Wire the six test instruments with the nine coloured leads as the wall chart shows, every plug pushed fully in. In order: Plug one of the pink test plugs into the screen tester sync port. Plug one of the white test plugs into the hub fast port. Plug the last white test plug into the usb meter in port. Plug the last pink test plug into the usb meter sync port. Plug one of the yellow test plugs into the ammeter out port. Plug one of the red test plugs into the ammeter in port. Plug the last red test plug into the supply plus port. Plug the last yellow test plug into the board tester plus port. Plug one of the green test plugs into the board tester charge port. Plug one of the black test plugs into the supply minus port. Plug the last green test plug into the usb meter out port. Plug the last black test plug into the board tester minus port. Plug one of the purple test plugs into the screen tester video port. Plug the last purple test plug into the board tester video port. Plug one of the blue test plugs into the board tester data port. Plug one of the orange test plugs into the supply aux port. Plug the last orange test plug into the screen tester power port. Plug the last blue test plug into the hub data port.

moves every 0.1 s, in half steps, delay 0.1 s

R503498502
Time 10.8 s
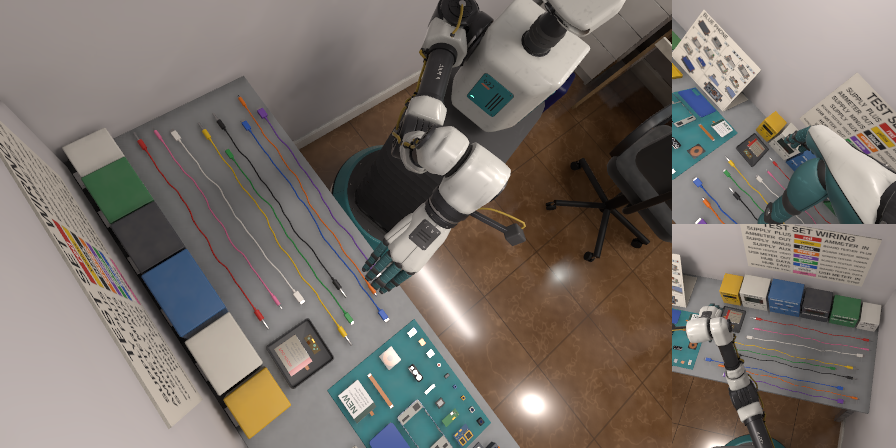C569 R568682289500600500436500423096t515488623i521606624m504606625r487607622l472604602e586695360

E491507
E470521
R503496499 E448536
E442541
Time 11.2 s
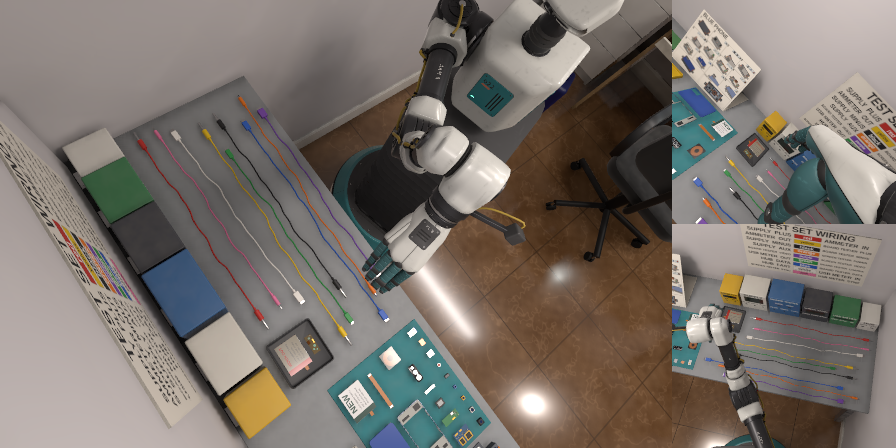C569 R568682289500600500436500423096t515488623i521606624m504606625r487607622l472604602e586695360

E457531
hold
hold
hold
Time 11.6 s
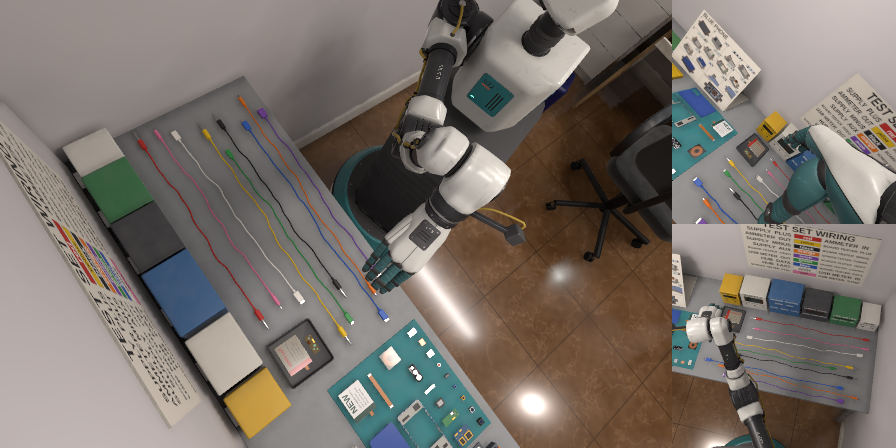C569 R568682289500600500436500423096t515488623i521606624m504606625r487607622l472604602e586695360

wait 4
Ri499500500m500495500r500499500
Ri497500500m500471496r500482501l500495503
Ri495500500m501447477r501452490l503467506
Rm502448460r502438461l507440489
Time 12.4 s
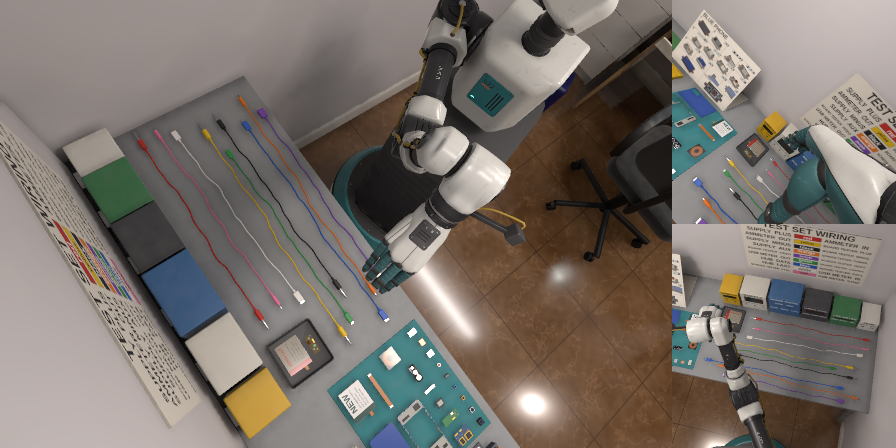C569 R568682289500600500436500423096t515488623i520606624m504596625r487602622l472603603e586695360

Ri497500500m502470456r502457450l507444460
Rm501490472r501484462l502472455
Rm500499489r501498481
Rm500499497l500502491
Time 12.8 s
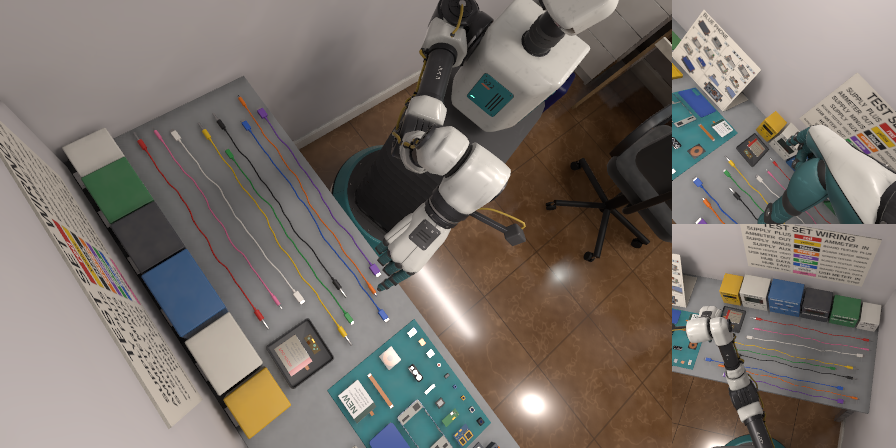C569 R568682289500600500436500423071t515488623i515605624m506544578r490540574l478538571e586695360

Rr500500496l501500496
R503486503e499490502
R505468504e501470504
R505448504499500502500r500500499e501450509
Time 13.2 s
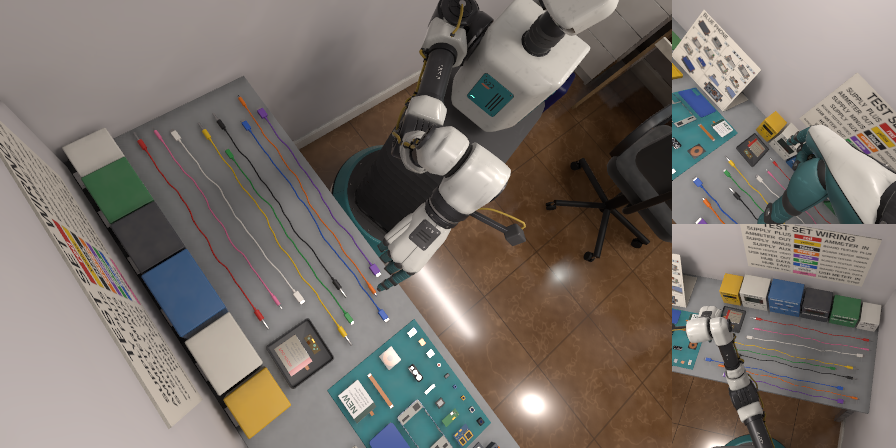C569 R568682289500600500436500423071t515488623i515605624m506543575r490540567l479539561e586694360

R505440504e501438511
R504444501e501440511
R503452499e501446511
R501460498e501454509
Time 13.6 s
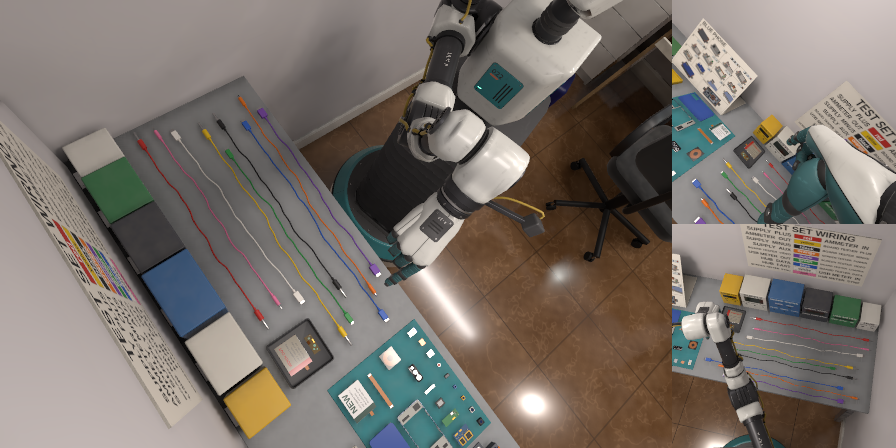C569 R568671290499600500436499423071t515488623i515605624m506543575r490540566l479539560e586683361

R501468498e502462507
Re505478506
hold
hold
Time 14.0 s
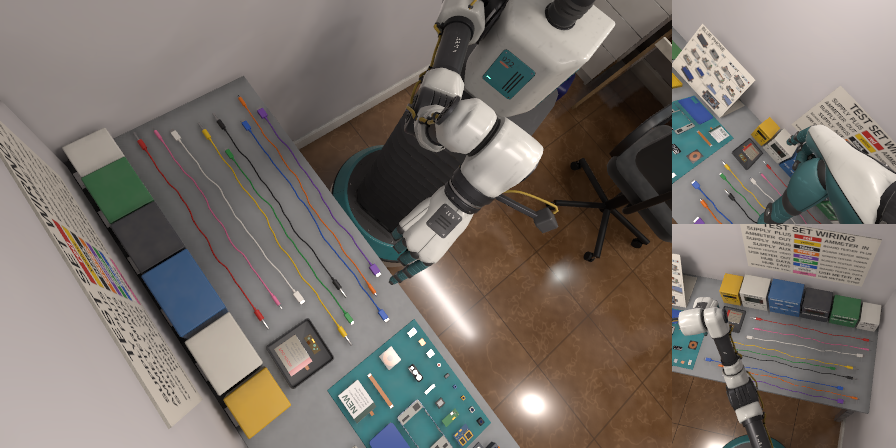C569 R568665290500600500436500423071t515488623i515605624m506543575r490540566l479539560e587675363

hold
hold
hold
hold
